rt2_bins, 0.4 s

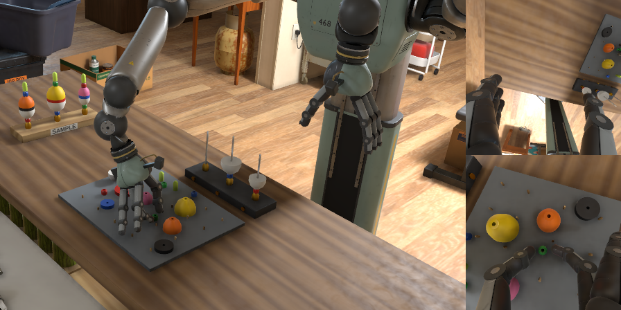R 626 -199 33, -11 48 -87, 98 22 -1, 25, tips 0 -22 145, 23 102 130, 0 20 147, -23 102 130. L 527 189 346, 0 0 -100, 0 -100 0, 126, tips 0 76 145, 23 -74 147, 0 -74 147, -23 -74 147. Base. Camera 1559 603 844, -75 -47 -46, -57 82 8

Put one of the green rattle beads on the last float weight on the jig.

0 128 128 124 128 128 128 214 128 131 128 128 128 128 128 125 128 128 128 128 128 128 128 128 128 128 0 128 128 128 128 128 128 128 128 128 128 128 128 128 128 128
